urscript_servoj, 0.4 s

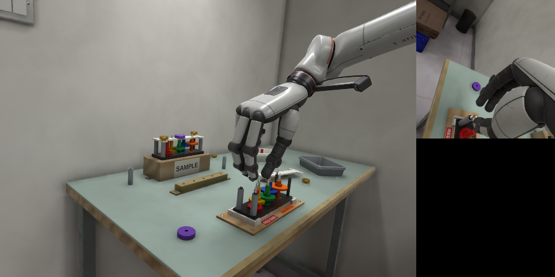R joints -24 -2 108 20 84 -123, 402 323 921, 3 10 -99, -30 95 8, 21, tips 22 46 177, 34 88 178, 9 88 178, -14 57 94, -31 56 84. Torso joints 302. Base. Camera -83 515 1065, 97 -16 -17, -15 -99 7
servoj([-0.4209, -0.0364, 1.8867, 0.3432, 1.4734, -2.1433])
rq_move(216)
set_thumb([0.022, 0.046, 0.177])
set_index([0.034, 0.088, 0.178])
set_middle([0.009, 0.088, 0.178])
set_ring([-0.014, 0.057, 0.094])
set_little([-0.031, 0.056, 0.084])
set_torso([0.302])
set_base([0.000, 0.000, 0.0000])

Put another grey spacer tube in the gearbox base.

servoj([-0.4981, 0.0584, 1.7558, 0.3796, 1.3013, -1.8371])
rq_move(215)
set_index([0.034, 0.087, 0.178])
set_ring([-0.014, 0.057, 0.093])
set_little([-0.030, 0.055, 0.084])
set_base([0.000, 0.000, -0.0001])
